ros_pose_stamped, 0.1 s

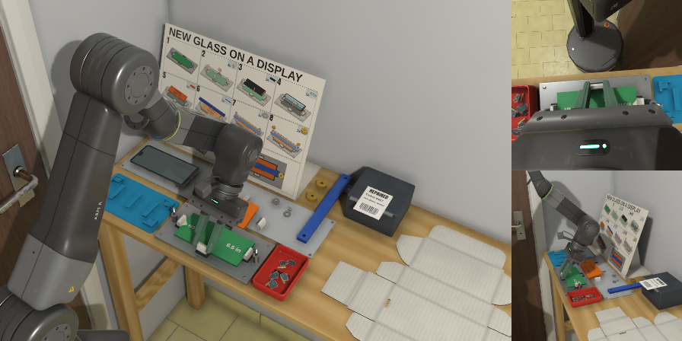R 339 -270 35, -39 33 -86, 54 84 8, 23. Camera -493 -339 1051, 72 -3 -69, -2 -100 2
pose: {position: {x: 0.3388, y: -0.2695, z: 0.0347}, orientation: {x: -0.263, y: -0.927, z: -0.111, w: 0.242}}
gripper: {position: 0.0229}

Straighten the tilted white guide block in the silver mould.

pose: {position: {x: 0.3394, y: -0.2720, z: 0.0314}, orientation: {x: -0.263, y: -0.927, z: -0.111, w: 0.242}}
gripper: {position: 0.0000}
